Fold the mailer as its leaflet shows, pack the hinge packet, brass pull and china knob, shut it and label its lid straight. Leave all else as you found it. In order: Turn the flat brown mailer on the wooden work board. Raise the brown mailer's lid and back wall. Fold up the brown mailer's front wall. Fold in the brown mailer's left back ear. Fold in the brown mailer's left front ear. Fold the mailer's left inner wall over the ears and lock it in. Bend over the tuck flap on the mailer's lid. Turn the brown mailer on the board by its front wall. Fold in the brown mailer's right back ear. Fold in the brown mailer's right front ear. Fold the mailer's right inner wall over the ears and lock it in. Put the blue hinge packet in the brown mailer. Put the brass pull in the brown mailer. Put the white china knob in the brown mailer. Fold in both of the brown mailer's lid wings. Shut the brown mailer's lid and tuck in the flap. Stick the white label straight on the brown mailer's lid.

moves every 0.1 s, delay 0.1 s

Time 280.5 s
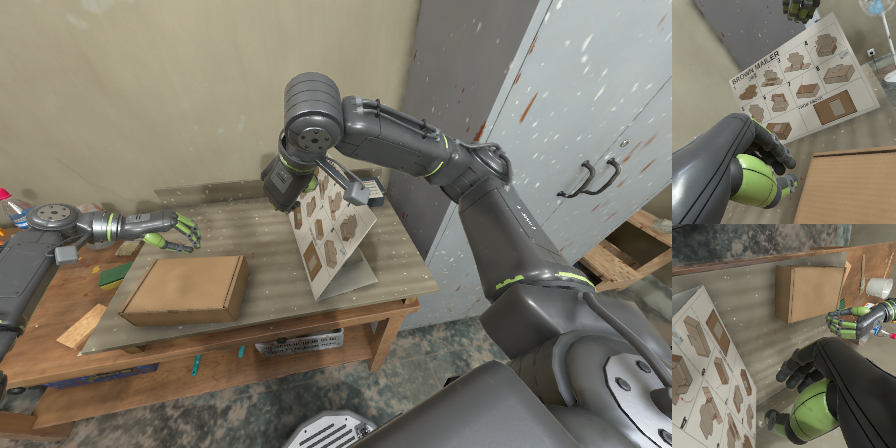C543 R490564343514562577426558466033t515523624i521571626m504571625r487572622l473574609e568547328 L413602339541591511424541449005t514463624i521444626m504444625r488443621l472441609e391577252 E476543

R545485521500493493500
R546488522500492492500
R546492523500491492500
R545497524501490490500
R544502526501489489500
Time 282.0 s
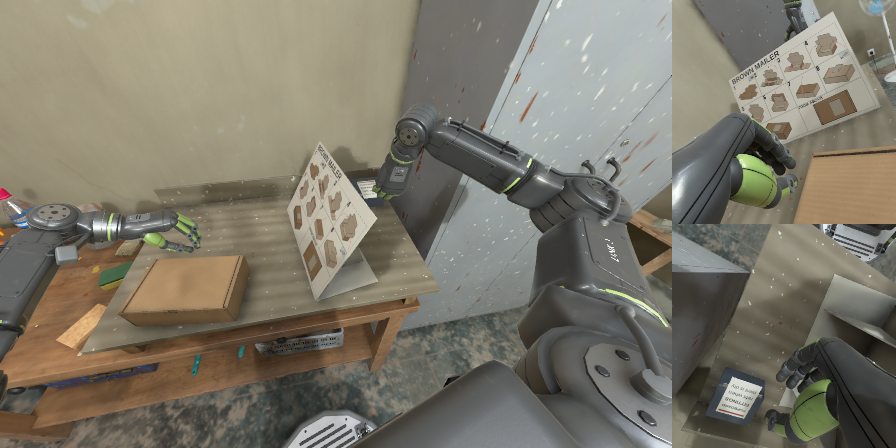C543 R542589388495549587496587451033t515523624i521571626m504571625r487572622l473574609e598557314 L413602339541591511424540449005t514463624i521444626m504444625r488443621l472441609e391577252 E476543

R501543524505491493500
R499544523504491493500
R497544523504491493500
R497541521504492494500
R498525512503495496500
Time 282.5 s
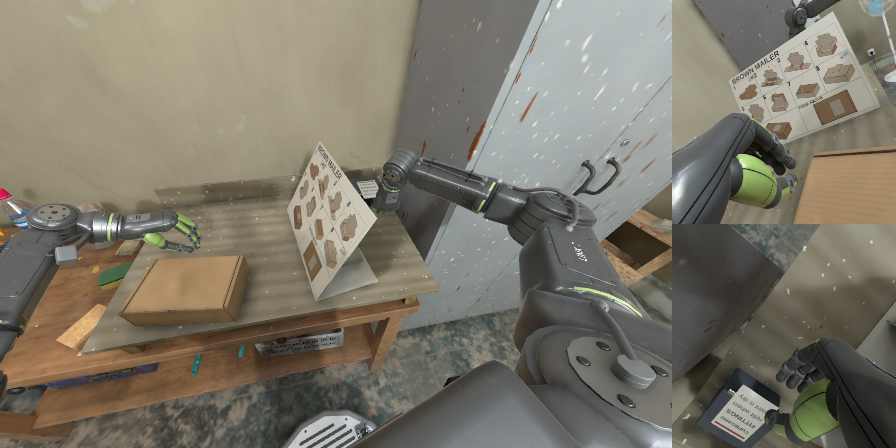C543 R542614402486544589516590459033t515523624i521571626m504571625r487572622l473574609e592566316 L413602339541591511424540449005t514463624i521444626m504444625r488443621l472441609e391577252 E476543

hold
hold
hold
R499498499
hold
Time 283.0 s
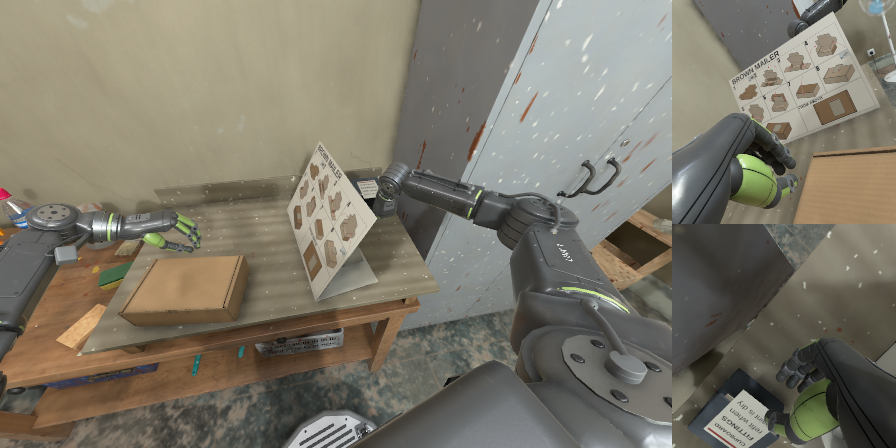C543 R541618404485542589520590461033t515523624i521571626m504571625r487572622l473574609e592567317 L413602339541591511424540449005t514463624i521444626m504444625r488443621l472441609e391577252 E476543

R498502502
R496509507500499500500
R495512511
R495510513
R495506514
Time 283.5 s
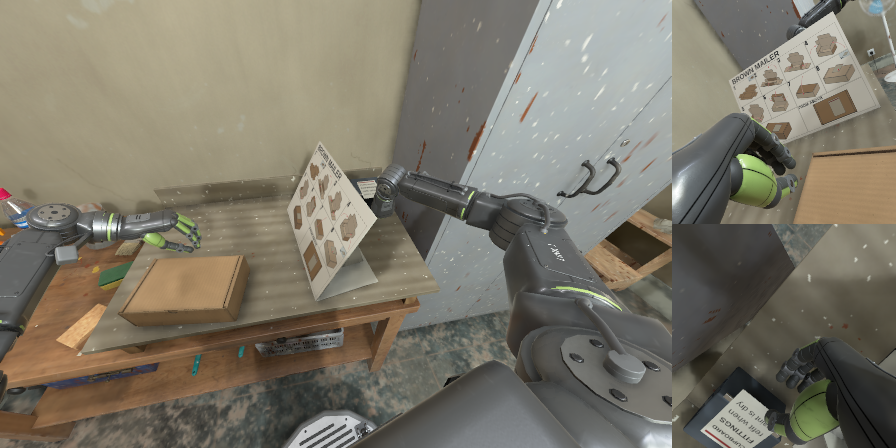C543 R540622409484542589520590461033t515523624i521571626m504571625r487572622l473574609e587569319 L413602339541591511424540449005t514463624i521444626m504444625r488443621l472441609e391577252 E476543

R496502515
R497499515
R497499515
R498498511
R499498505
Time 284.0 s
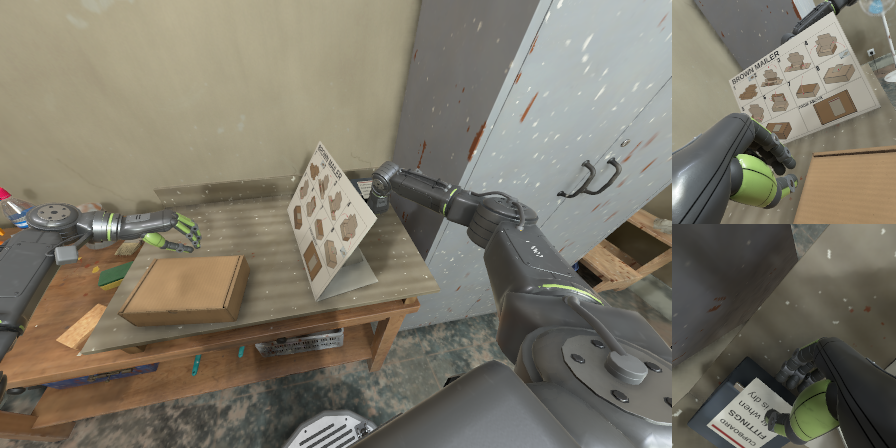C543 R538624417484543589520590461033t515523624i521571626m504571625r487572622l473574609e578570322 L413602339541591511424540449005t514463624i521444626m504444625r488443621l472441609e391577252 E476543

hold
R500498498
hold
Rt500506500i500494500m500496500r500495500l499496500
hold
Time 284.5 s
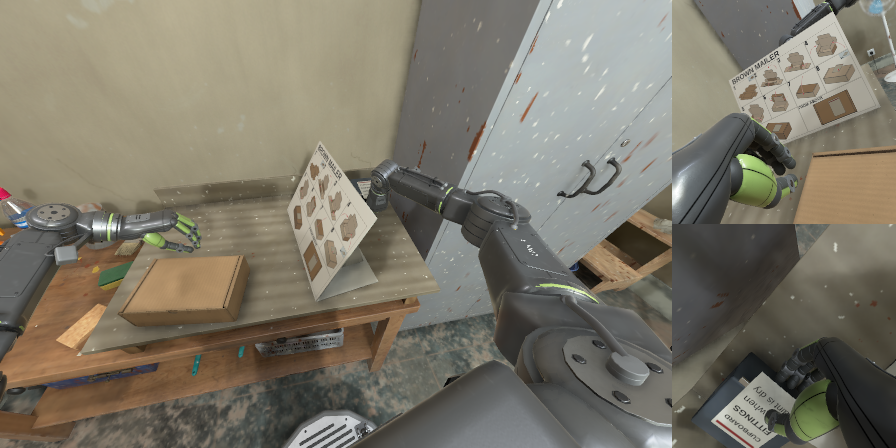C543 R538624418484542589520590461033t515523624i521571626m504571625r487572622l473574609e578570322 L413602339541591511424540449005t514463624i521444626m504444625r488443621l472441609e391577252 E476543

Ri500494500m500496500r500494500l500496500
Rt500505500i500494500m500496500r500494500l500495500
Ri500494500m500496500r500494500l500495500
Rt500504500i500494500m500496500r500494500l500494500
Rt500504500i500494500m500496501r500494500l500494500
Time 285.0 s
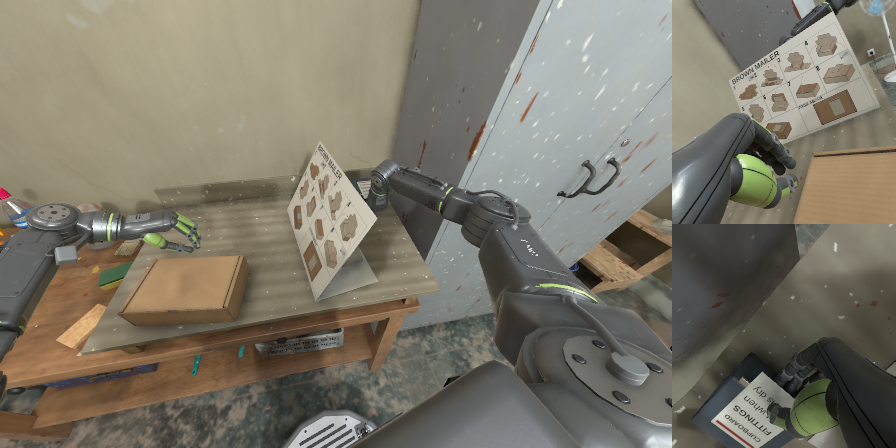C543 R538624418484542589520590461016t515531625i521561626m504565625r487562622l472566610e578570322 L413602339541591511424540449005t514463624i521444626m504444625r488443621l472441609e391577252 E476543

Rt500504500i500494500m500496501r500494500l500494500
Rt500505500i500493500m500495500r500494500l500494500
Rt500505500i500494500m500494500r500494500l500494500
Rt499505500m500494499r500495500l500494500
Rt499501500i500497499m500494500
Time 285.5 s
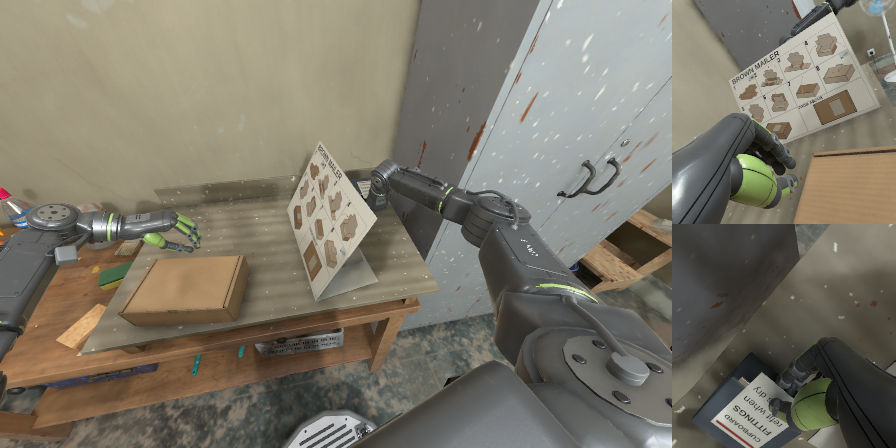C543 R538624418484542589520590461003t516537625i521553626m504557626r487553622l472557610e578570322 L413602339541591511424540449005t514463624i521444626m504444625r488443621l472441609e391577252 E476543

Rm500494500
Rt500506498i500495498m500500499r501495500l500495500
Rt501511497i499493498m500500499
Rt501512497m500501499
Rt501511497i499493498
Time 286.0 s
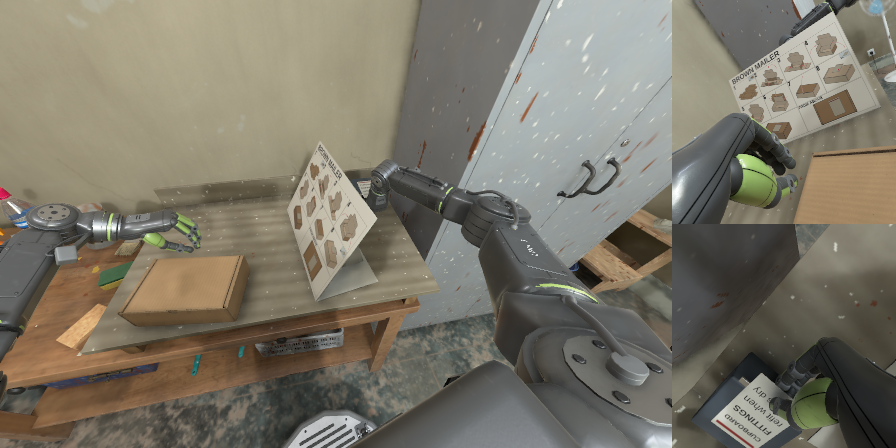C543 R538624418484542589520590461000t515538625i521552626m504553625r488547622l472550610e578570322 L413602339541591511424541449005t514463624i521444626m504444625r488443621l472441609e391577252 E476543

hold
hold
R499495499
R499490499
R499488499
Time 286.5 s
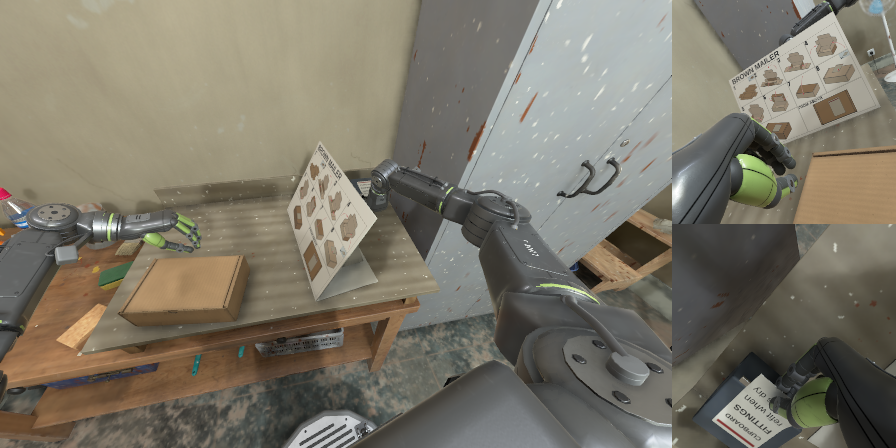C543 R538622418484542589520590461000t515538625i521551626m504553624r488546622l472549610e578569323 L413602339541591511424540449005t514463624i521444626m504444625r488443621l472441609e391577252 E476543

R500486498
R500483499
R500480500
R500479500e498489503
R499477500
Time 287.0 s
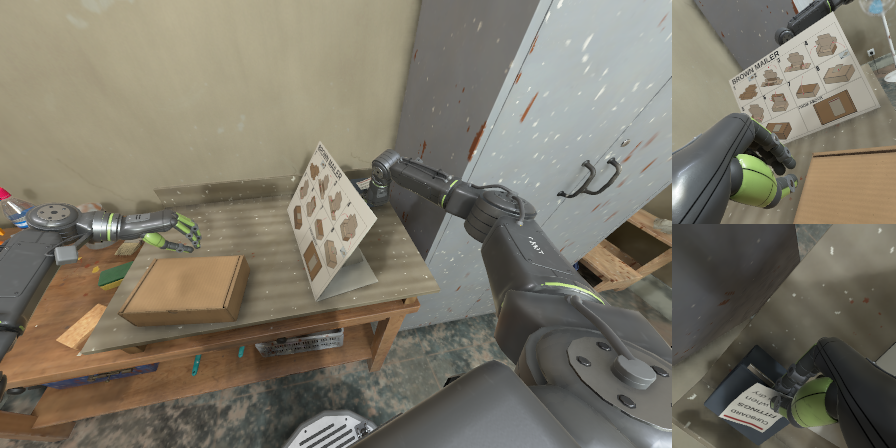C543 R537614419484542589520590461000t515539625i521549625m504554625r488547622l472549610e579565323 L413602339541591511424541449005t514463624i521444626m504444625r488443621l472441609e391577252 E476543

R500474499
R500474499
R500482499
hold
hold
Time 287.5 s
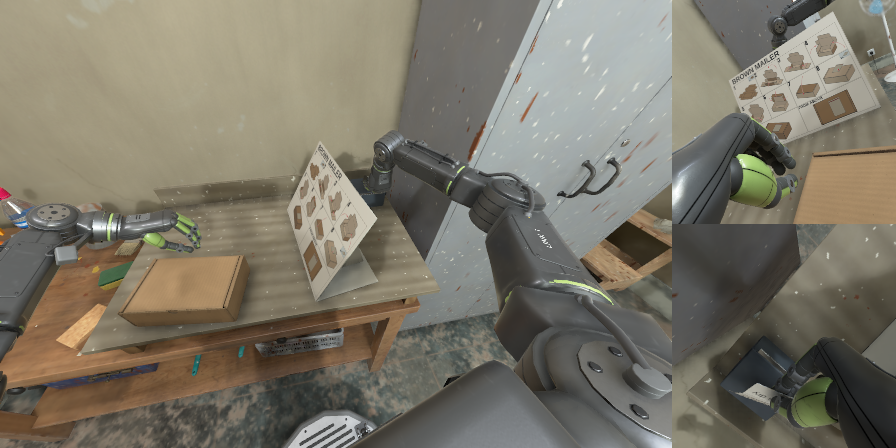C543 R537604419484542589520590461000t515539625i521549625m504554625r488547622l472549610e580562324 L413602339541591511424541449005t514463624i521444626m504444625r488443621l472441609e391577252 E476543

hold
hold
Ri500496499m500498499
R500498498
R499498498
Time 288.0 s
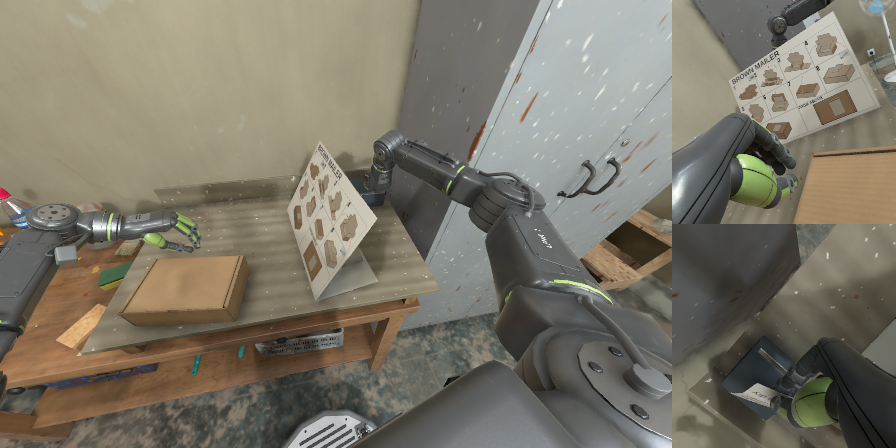C543 R537604419484542589520590461000t515540625i522550626m504554625r488547622l472549610e580562324 L413602339541591511424540449005t514463624i521444626m504444625r488443621l472441609e391577252 E476543

R499498498
hold
hold
R497478493501504505500
R494458487502508509500
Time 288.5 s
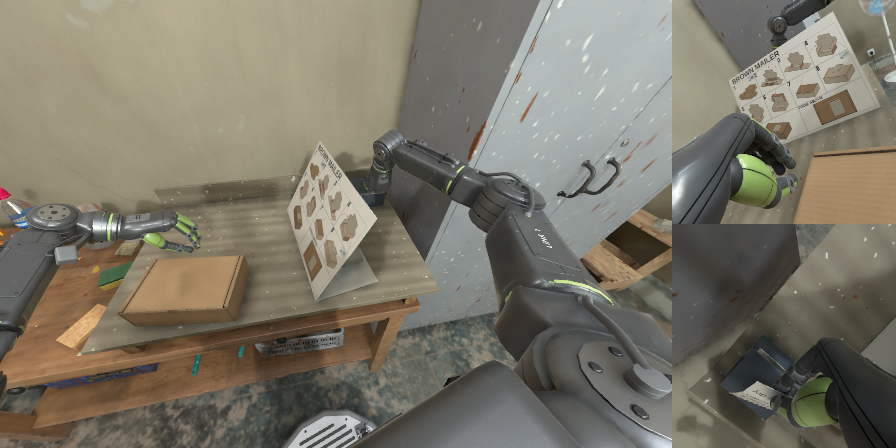C543 R537603418484542589519590461000t515540625i522550626m504554625r488547622l472549610e581561323 L413602339541591511424540449005t514463624i521444626m504444625r488443621l472441609e391577252 E476543

R492450484503510510500
R491451483502510509500
R489452482502509508500
R486454481502508508500
R484456480502507508500
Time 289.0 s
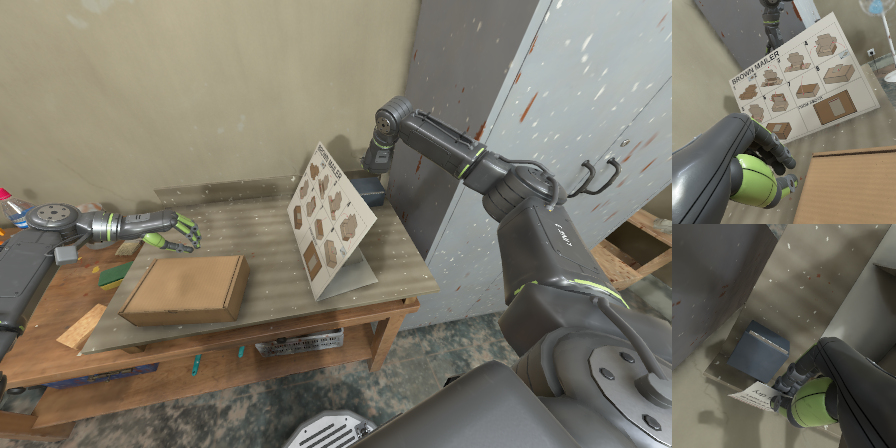C543 R532577410493536593496593464000t515540625i522550626m504554625r488547622l472549610e583553323 L413602339541591511424541449005t514463624i521444626m504444625r488443621l472441609e391577252 E476543

R481457478502507507500e494484502
R478460475502506506500
R475463473501504505500
R472467471501503504500
R470472470
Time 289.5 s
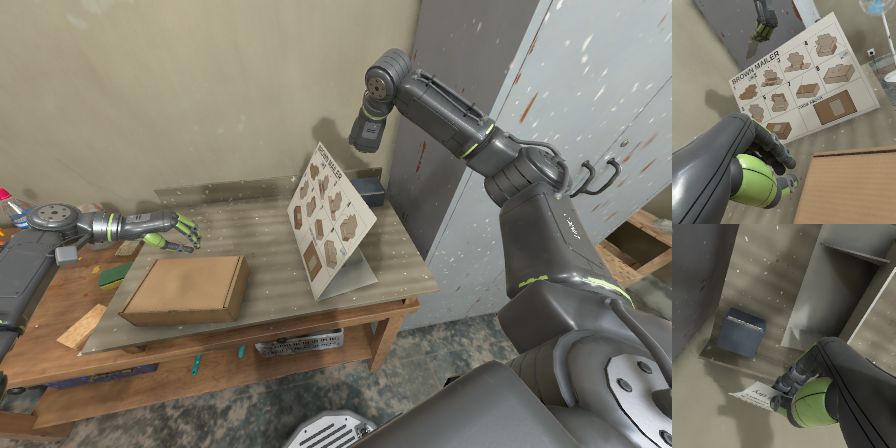C543 R521555397499533594481593467000t515540625i522550626m504554625r488547622l472549610e579546324 L413602339541591511424540449005t514463624i521444626m504444625r488443621l472441609e391577252 E476543

R467479469500499500500
R464486468499497499500
R463496467498494496500t502509497i499495498m500497498
R464503468498492494500
R465512470497490492500e476496504
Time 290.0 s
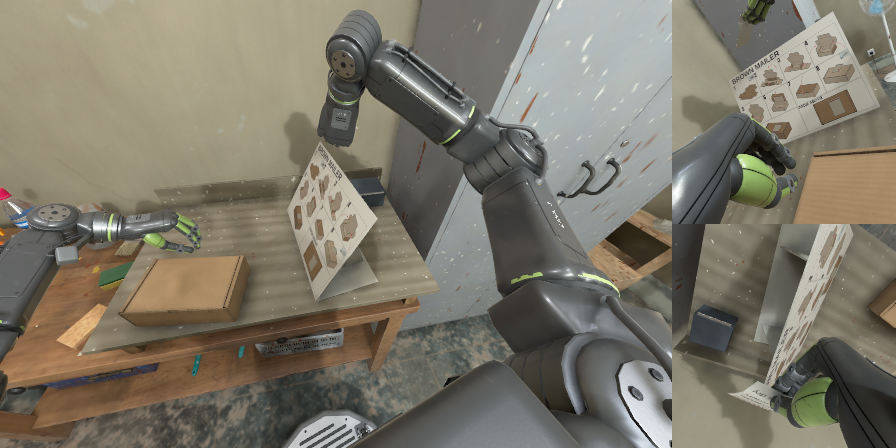C543 R502548380495535594486593465000t515540625i522550626m504553624r488547622l472549610e567541327 L413602339541591511424541449005t514463624i521444626m504444625r488443621l472441609e392577252 E476543

R467518472497488490500
R471522475497487489500e481497502
R474525479496487489500e481497502
R478526482496487489500e482502502
R481526485496487490500e482506502
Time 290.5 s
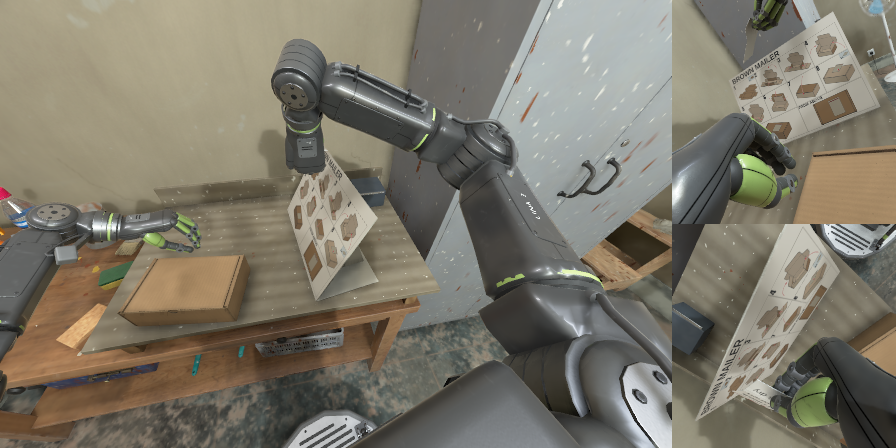C543 R485560367482542589513591460000t515540625i522551626m504553624r488546622l472549610e556541329 L413603339541591511424541449005t514463624i521444626m504444625r488443621l472441609e392578252 E476543

R489517491497492494500e489505501
Re496500500
hold
R502498499500500500500
hold
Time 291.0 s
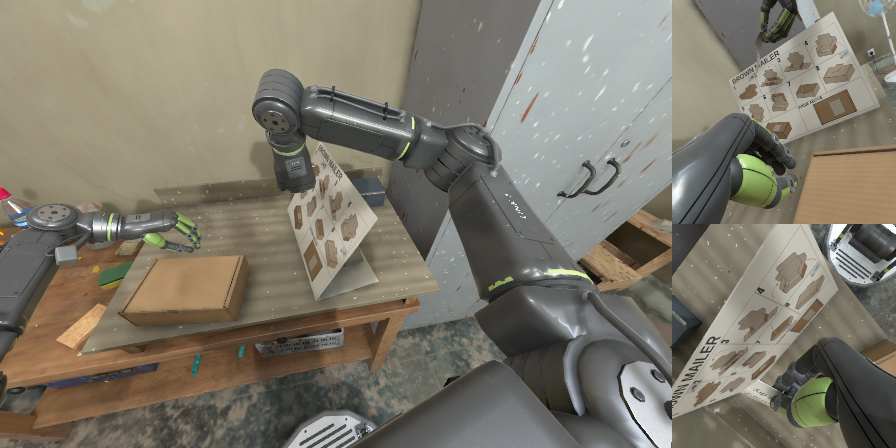C543 R481566364477547585524588458000t515540625i522551626m504553624r488546622l472549610e554541329 L413602339541591511424541449005t514463624i521444626m504444625r488443621l472441609e392577252 E476543

B499506496
B498517490
B496529483
B494540477
B493548472
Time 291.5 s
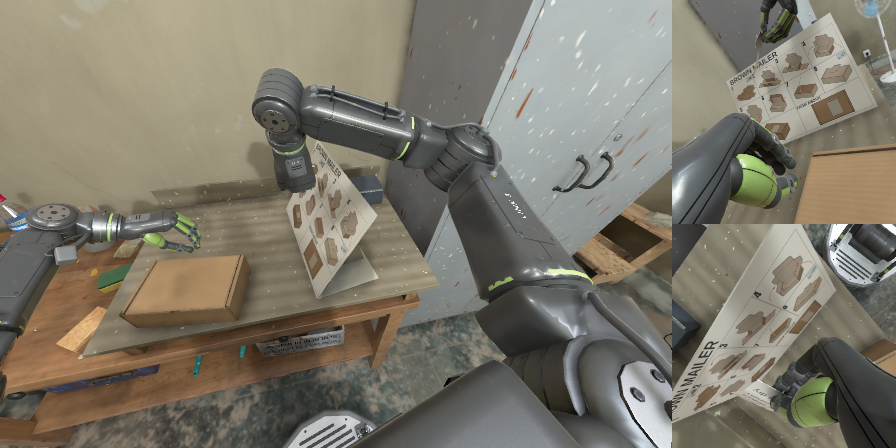C543 R480566363477547585524588458000t515540625i522551626m504553624r488546622l472549610e551540326 L412602338541591511424540449005t514463624i521444626m504444625r488443621l472441609e388577250 E476543

B493554469
B493557467
B493556467
R502500501 B494553469
B494548472
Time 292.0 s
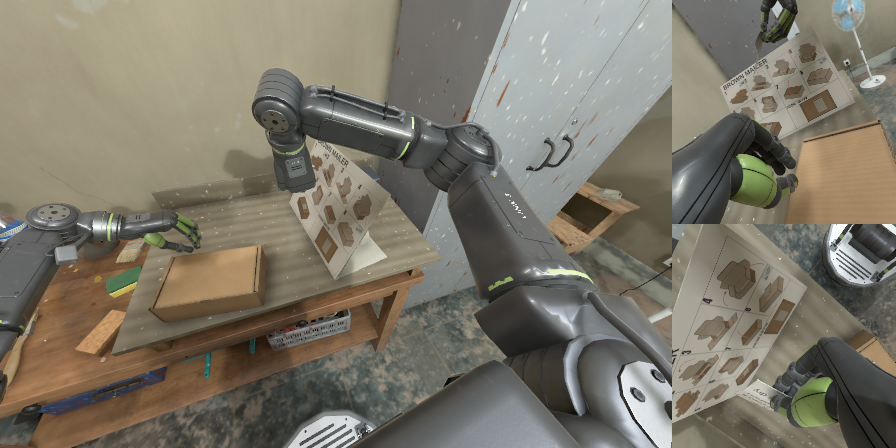C543 R481566364477547585524588459000t515540625i522551626m504553624r488546622l472549610e553541327 L413602339541591511424541449005t514463624i521444626m504444625r488443621l472441609e390577252 E476543

B495540476
B496531482
B497520489
B499508495
hold
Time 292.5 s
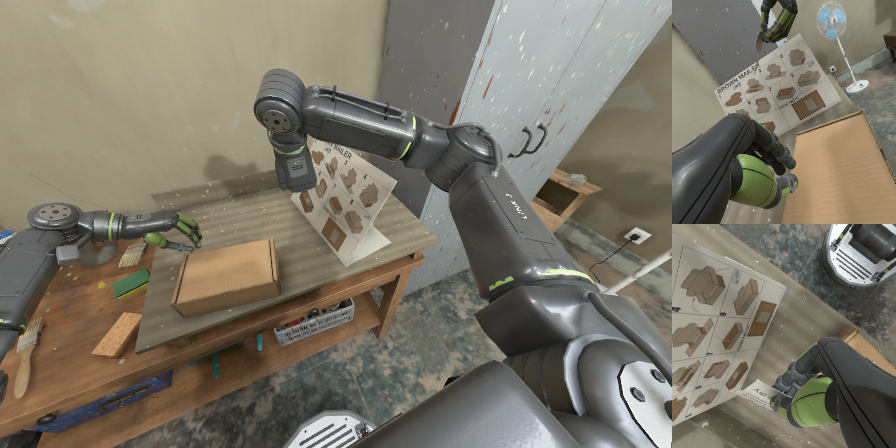C543 R482566364477547585524588459000t515540625i522551626m504553624r488546622l472549610e556541330 L414602340541590511424541449005t514463624i521444626m504444625r488443621l472441609e393577253 E476543

hold
hold
hold
hold
hold
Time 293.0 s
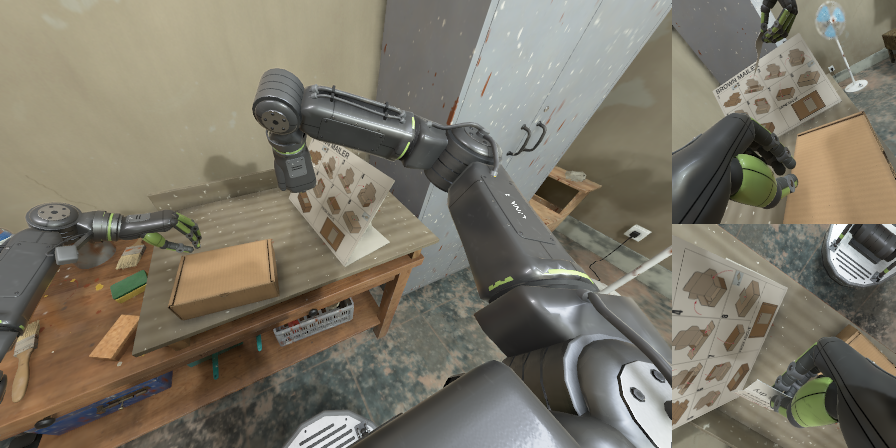C543 R481566364477547585524588458000t515540625i522551626m504553624r488546622l472549610e554541329 L413602339541591511424540449005t514463624i521444626m504444625r488443621l472441609e391577252 E476543

hold
hold
hold
R487511488503502502500 L497510502500498500500t501495500i500506499m500505500r500504500l500505500
R471523475506503504500 L494520505500497500500
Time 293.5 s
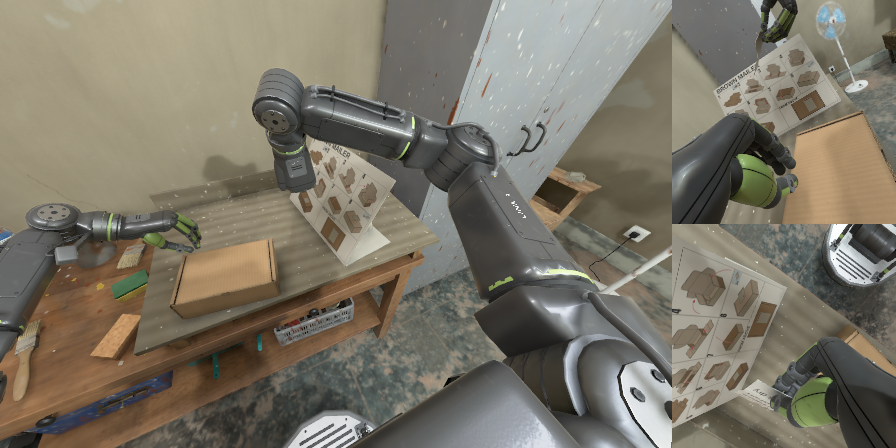C543 R480566364477546586523588459000t515540625i522551626m504553624r488546622l472549610e552542329 L413603339541591512424541449005t514463624i521444626m504444625r488443621l472441609e392578252 E476543

R465528471507503504500 L495516503m500505500r500505500l500505500
R465526472506502504500 L498505500500499500500t500497499m500501499
R466526472504502503500 Lt501486495i500508497m500503498r500502500
R467526471 Lt503474488i499515494m500506497
R468525472 Lt502482493i499511496m500504499
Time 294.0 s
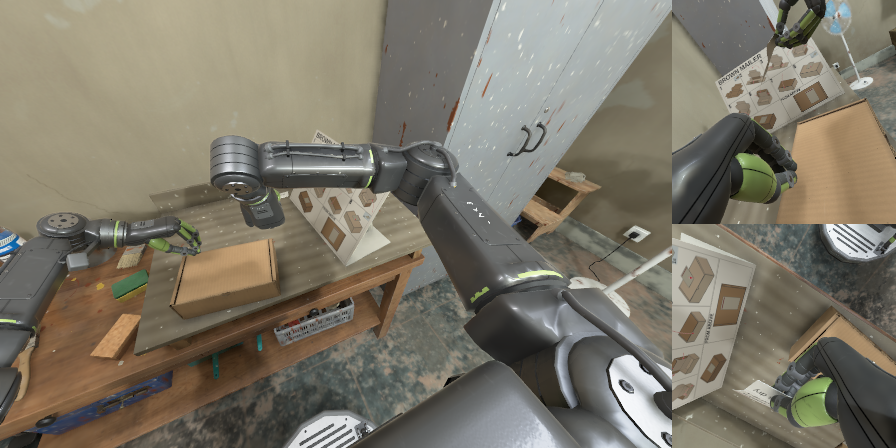C543 R461581349479536591516593467000t515540625i522551626m504553624r488546622l472549610e534549328 L411608341541590512426541447000t515457624i521449625m504449624r488448621l472447609e394579253 E476543

R467526473499499500500 Lt502493498i499506498m500501500
R467525474497497499500 Lt501500500i499503499m500499500
R468525474495497497500 Lm501500500
R468525474494496496500 Li500503499m500501500
R470522476493496496500 L502498499t501498499m500501500
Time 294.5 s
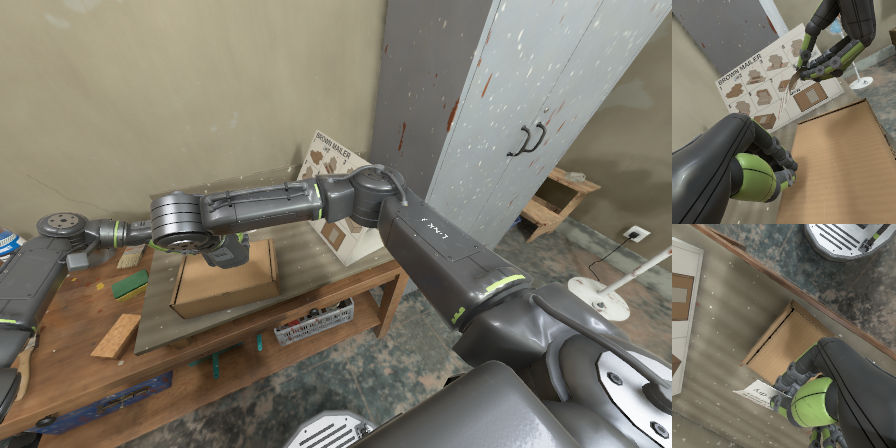C543 R443596334478541588520591463000t515540625i522551626m504553624r488546622l472549610e514556320 L411608341541590512426541447000t514458624i521448626m504449625r488449621l472447609e394579253 E476543

R482513485495497497500
hold
R502499499
R503499500
hold
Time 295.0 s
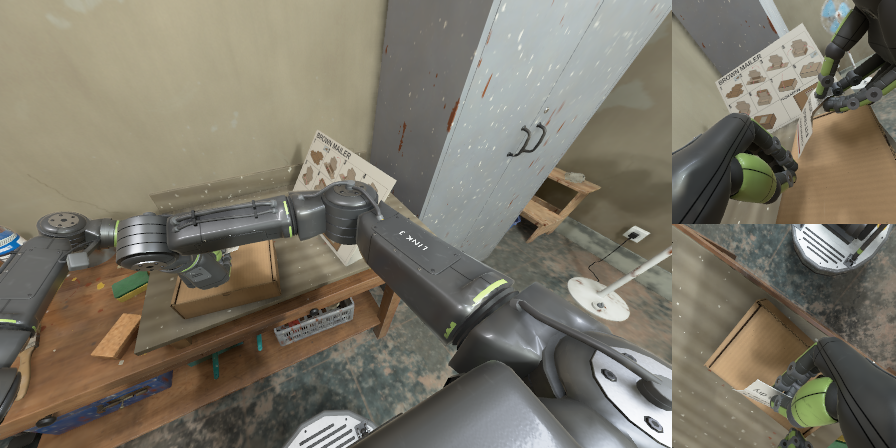C543 R436601329476547585525588458000t515540625i522551626m504553624r488546622l472549610e509558317 L411608341541590512426541447000t515458624i522448626m504450625r488449621l472447609e394579253 E476543

hold
hold
R502499500
L501499499
hold
